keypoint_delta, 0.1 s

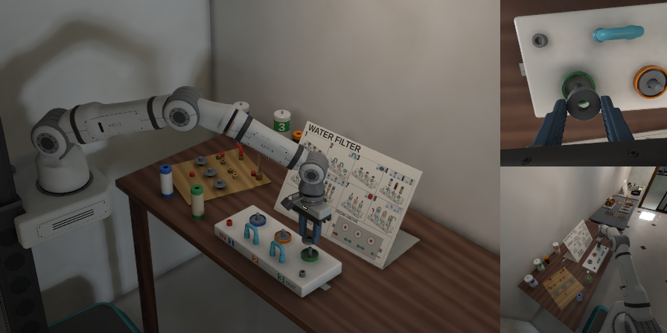R 160 1264 1626, -1 100 0, -66 -1 75, 39. Base. Camera 1375, 0 54 84, 100 0 0

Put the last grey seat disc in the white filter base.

R505504494494499507507500492
